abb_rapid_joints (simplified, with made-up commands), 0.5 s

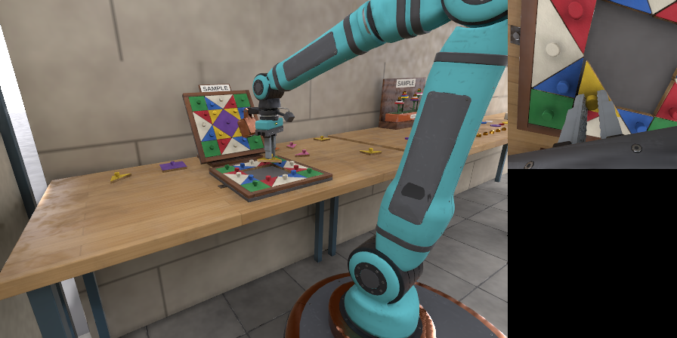R joints 0 -16 125 0 71 -18, 478 -1 61, 0 0 -100, -30 95 0, 15. Camera -183 603 286, 75 -60 -29, -63 -77 -4
MoveAbsJ [0.1,-15.7,125.0,0.0,70.5,-17.8], v10, fine, tool0;
g_MoveTo 15.0;

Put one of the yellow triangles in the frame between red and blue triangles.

MoveAbsJ [0.1,-15.0,126.6,0.1,68.2,-17.8], v40, fine, tool0;
g_MoveTo 12.0;
